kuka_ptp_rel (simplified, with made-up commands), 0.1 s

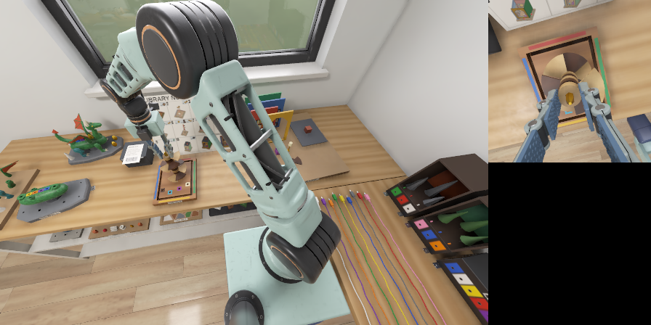R joints -35 38 9 84 -7 60 47, 450 369 958, -1 -2 -100, 0 -100 2, 29. Torso joints 354. Base. Head -10 55. Camera -9 123 1479, 56 -10 -82, -17 -99 0

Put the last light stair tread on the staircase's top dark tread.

PTP_REL {A1 -0.01, A2 0.19, A3 -0.02, A4 -0.06, A5 -0.02, A6 -0.11, A7 0.00}
GRIP(20.4)
